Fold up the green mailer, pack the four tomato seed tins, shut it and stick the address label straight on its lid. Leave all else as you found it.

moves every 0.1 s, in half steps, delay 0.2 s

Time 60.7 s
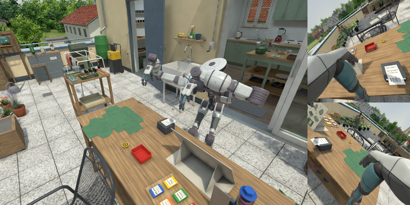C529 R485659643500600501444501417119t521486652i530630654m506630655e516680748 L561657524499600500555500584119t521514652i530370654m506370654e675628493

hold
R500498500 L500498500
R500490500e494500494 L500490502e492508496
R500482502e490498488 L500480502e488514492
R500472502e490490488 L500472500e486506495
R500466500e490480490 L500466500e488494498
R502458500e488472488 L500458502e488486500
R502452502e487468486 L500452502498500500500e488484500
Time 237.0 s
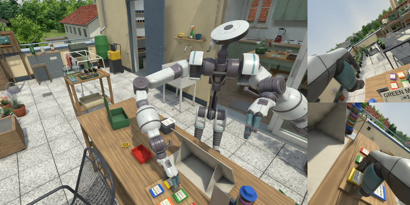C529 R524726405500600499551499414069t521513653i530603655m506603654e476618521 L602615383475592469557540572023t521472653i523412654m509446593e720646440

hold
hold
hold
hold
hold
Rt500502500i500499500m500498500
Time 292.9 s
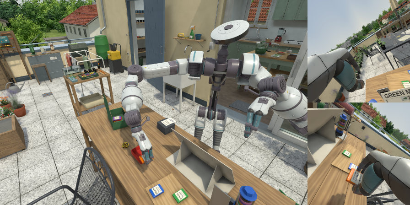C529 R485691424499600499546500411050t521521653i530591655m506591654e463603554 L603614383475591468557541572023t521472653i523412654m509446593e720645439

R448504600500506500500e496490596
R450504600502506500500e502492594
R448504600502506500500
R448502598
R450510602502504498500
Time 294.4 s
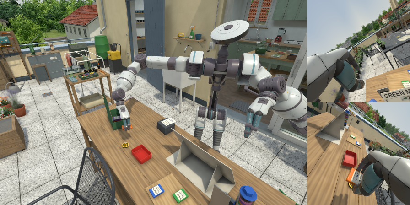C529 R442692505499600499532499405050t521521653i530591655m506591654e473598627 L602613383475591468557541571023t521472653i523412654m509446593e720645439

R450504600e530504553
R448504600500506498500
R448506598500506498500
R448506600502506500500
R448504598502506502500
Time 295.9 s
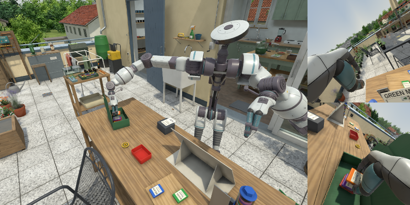C529 R407708572500600499520499402050t521521653i530591655m506591654e484604646 L602613383475591468557541571023t521472653i523412654m509446593e720645439

R504516500
R502512502
R500510500
hold
hold
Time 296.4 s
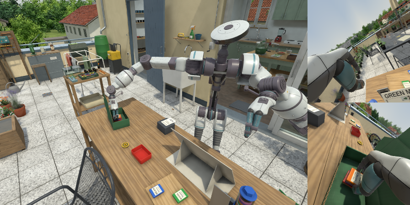C529 R407717573500600500520500402050t521521653i530591655m506591654e482607643 L603613383475591468557541571023t521472653i523412654m509446593e720645439

hold
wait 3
R498498502
hold
hold
hold
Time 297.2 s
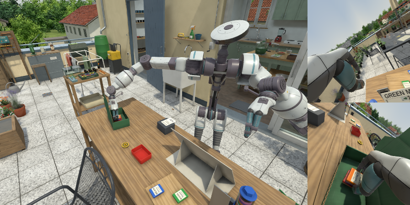C529 R407717573500600500520500402050t521521653i530591655m506591654e482607643 L602613383475591468557541572023t521472653i523412654m509446593e720645439

R500502500
R500506500
R500508500
R500500500
R500498500
hold
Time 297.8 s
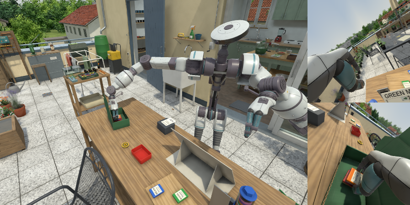C529 R407717573500600500520500402050t521521653i530591655m506591654e482607643 L603613383475591468557541571023t521472653i523412654m509446593e720645439

hold
hold
hold
Rt500511499i500493499m500497499
Rt500503500i500498500m500499500
Rt500499500i500501500m500501500
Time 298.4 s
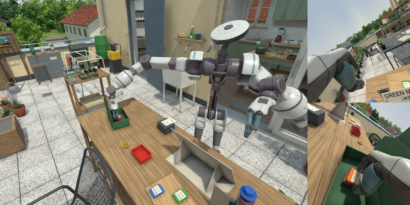C529 R407717573500600500520500402050t521521653i530591655m506591654e482607643 L602613383475591468557541572023t521472653i523412654m509446593e720645439

hold
Ri500501500m500501500
Rt500499500i500501500m500501500
Rt500497500i500503500m500503500
Rt501493500i500508500m500508500
Rt501496500m500507500
Rt500499500
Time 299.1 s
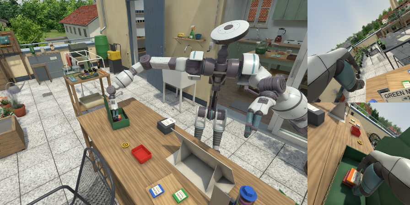C529 R407717573500600500520500402061t521516653i530596655m506597655e482607643 L602613383475591468557541571023t521472653i523412654m509446593e720645439

hold
Rt500501500
Rt500501500
hold
R500498500
R500496500
R500492500
R500484500
R500474500
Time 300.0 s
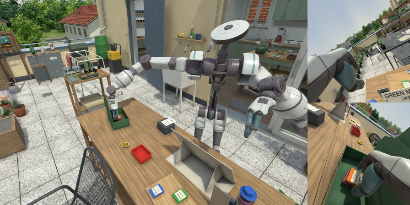C529 R407717573500600500520500402065t521515653i530601655m506601655e482607643 L602613383475591468557541571023t521472653i523412654m509446593e720645439

R502460502
R500450502
R500466500
R500488500
hold
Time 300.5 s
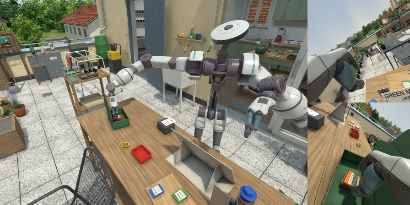C529 R407709573500600500520500402065t521515653i530601655m506601655e484604646 L602613383475591468557541571023t521472653i523412654m509446593e720645439

hold
R512458506t500502500i500498500m500498500
R528416507t500505500i500495500m500495500
R540400490498502500500m500495500
R545410462496504500500t500504500i500495500m500495500
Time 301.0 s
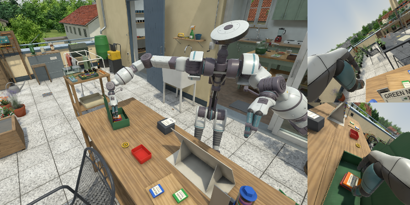C529 R408702573500600500520500402063t521516653i530600655m506600655e488601652 L602614383475591468557541572023t521472653i523412654m509446593e720645439

R541430434494504498500t500504500i500494500m500495500
R539448416494504498500t500504500i500494500m500495500
R538458406494504498500t500504500i500494500m500495500
R540462404494506498500t500504500i500494500m500495500
R542462406494506498500t500504500i500494500m500495500
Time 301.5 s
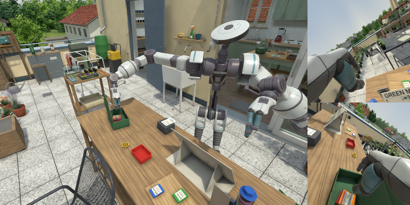C529 R418683562500600497517497401049t521522653i530591655m506592655e492596656 L603613383475591468557541572023t521472653i523412654m509446593e720645439

R542462406492506500500t500504500i500494500m500495500
R540462406492506500500t500505500i500494500m500495500
R538462404492506498500t500505500i500494500m500495500
R540464404494504498500t500505500i500494500m500495500
R540464404494504500500t500505500i500494500m500495500
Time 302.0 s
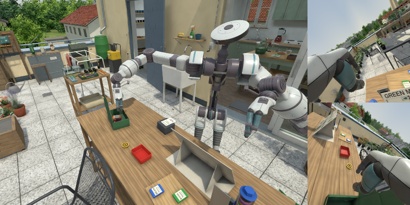C529 R429673537500600492511492401034t522528653i530582655m506584655e489592652 L603613383475591468557541571023t521472653i523412654m509446593e720645439

R540462406492506500500t500505500i500494500m500495500
R540460406492506500500t500505500i500493500m500495500
R540462406492506500500t500505500i500493500m500495500
R540464404492506500500t499506500i500493500m500494500
R540464406494506500500t499506500i500495500m500494500
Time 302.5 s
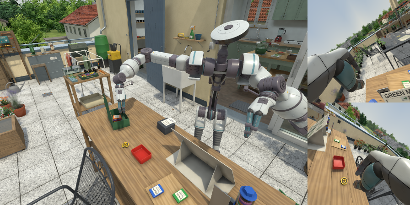C529 R441663509499599486506486401016t522536654i530571655m506575655e481589642 L602613383475591468557541572023t521472653i523412654m509446593e720645439

R540462404494506498500t500506500i500497499m500494500e470510453
R540462404492506500500t500506500i500498499m500494500
R540460406492506500500t500506500
R540464408494504500500t500506499
R540462406494504500500t500502499i500499500m500499499
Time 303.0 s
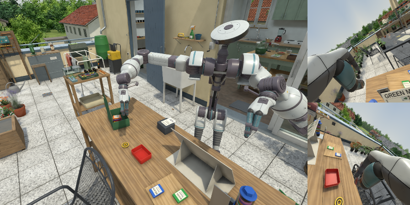C529 R451654486499598481501481402000t521545654i530564655m506567655e475590632 L602613383475591468557541572023t521472653i523412654m509446593e720645439

R540464404492506500500t501507498i499495499m500498499
R540464404492506500500t501514495i499490496m500495497
R540464406494506500500t502516495i499490496
R540462406494506500500t501507498i500495498m500499500
R540462404492506500500t501500499i500499499m500502501
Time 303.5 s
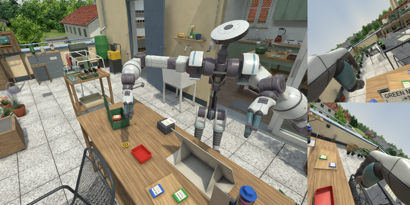C529 R461644461498597476496476403000t521550653i530563655m506562653e467594614 L602614383475591468557541572023t521472653i523412654m509446593e720645440

R540462404492506500500
R540462406492506500500i500499499
R539466412494506500500
R524478445e494504444
R509492480
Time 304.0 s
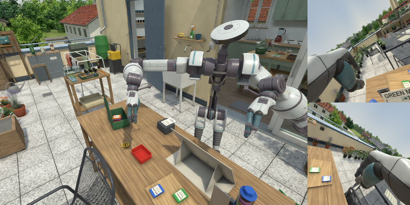C529 R472635436498596471491470405000t521549652i530564654m506563654e462600591 L602613383475591468557541572023t521472653i523412654m509446593e720645440

hold
Ri500498500
R498500504498500500500t501502500
hold
hold
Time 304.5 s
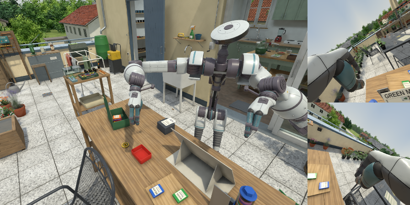C529 R475632429497595469490469405000t521549652i530564655m506563654e461600584 L602613383475591468557541571023t521472653i523412654m509446593e720645440

Ri500498499 B499498499
B497495498
B495493496
B493490495
B492488494
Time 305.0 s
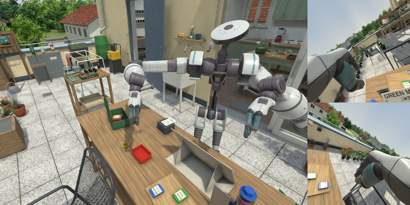C529 R475632430497595469489469406000t521549652i530564654m506563654e461600585 L602614383475591468557541571023t521472653i523412654m509446593e719645440

B491486493
B489484491
B488481490
B486479489
B485477488
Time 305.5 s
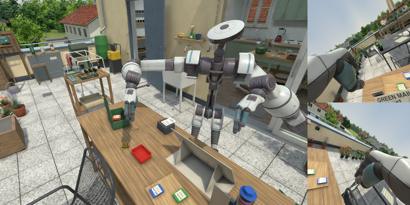C529 R467632440496595469487469406000t521549652i530564654m506563654e456600596 L592614390474591469559541570023t521472653i523412654m509446593e711645444

B483475487
B482473486
B481471485
B480469484
B479468484
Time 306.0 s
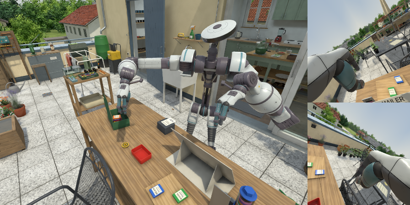C529 R451632462495595469482469407000t521549652i530564654m506563654e447600620 L574614406472591470562541567023t521472653i523412654m509446593e693645454

B477467483
B476465482
B476464481
B475463481
B474462480
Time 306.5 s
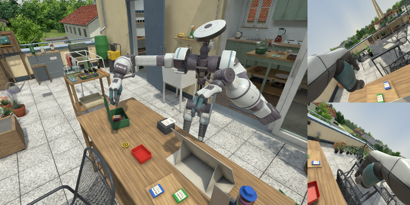C529 R432632490493595470477469408000t521549652i530564654m506563654e439600649 L552614426471591472566541563023t521472653i523412654m509446593e674645468

B474461479
B473460479
B473459479
B472459479
B472459478
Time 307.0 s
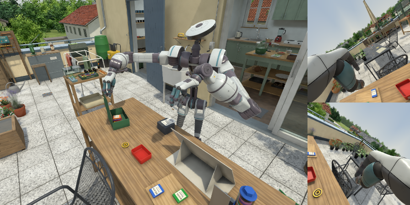C529 R413632525490595470470469410000t521549652i530564654m506563654e431600683 L527614452469591474571541558023t521472653i523412654m509446593e652645485

B472459478
B472458479
B472458479
B472459479
B473460479
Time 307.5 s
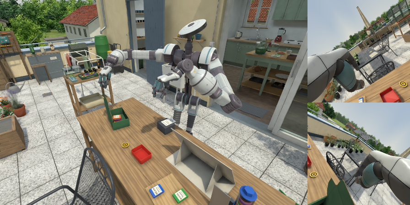C529 R395632563488595471463469413000t521549652i530564654m506563654e426600719 L504613482467591477575541552023t521472653i523412654m509446593e630645504

B473460479
B474461479
B474461480
B475462481
B475463481
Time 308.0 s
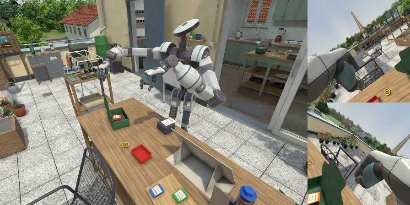C529 R381632601486595472456469416000t521549652i530564654m506563654e423600754 L483613512465591479579541546023t521472653i523412654m509446593e611645525

B476465481
B477466482
B479468483
B480469484
B480471485
